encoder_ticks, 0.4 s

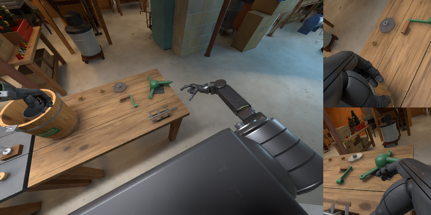R joints 0 51 1 73 119 -62 -18, 468 -381 153, -1 86 -52, 100 1 0, 81, tips 13 -11 103, 20 89 104, 5 90 105, -8 34 56, -18 32 51. L joints 108 58 -113 90 99 -58 5, 561 298 313, -22 8 -97, -88 42 23, 23, tips 13 -21 105, 18 -56 106, 4 -57 106, -11 -57 103, -23 -59 92. Torso joints 756. Base. Camera 117 -32 694, 50 -24 -83, -44 -90 0
2053,2625,2059,2877,3403,1344,1842,81,13,-11,103,20,89,104,5,90,105,-8,34,56,-18,32,51,3277,2703,759,3069,3175,1383,2103,23,13,-21,105,18,-56,106,4,-57,106,-11,-57,103,-23,-59,92,756,0,0,2048

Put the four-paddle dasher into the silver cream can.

2067,2590,2041,2842,3389,1348,1807,66,13,1,104,20,74,105,5,78,105,-9,34,55,-18,32,51,3277,2703,759,3069,3176,1383,2103,23,13,-22,105,18,-56,106,3,-57,106,-11,-58,103,-24,-58,92,756,0,0,2048
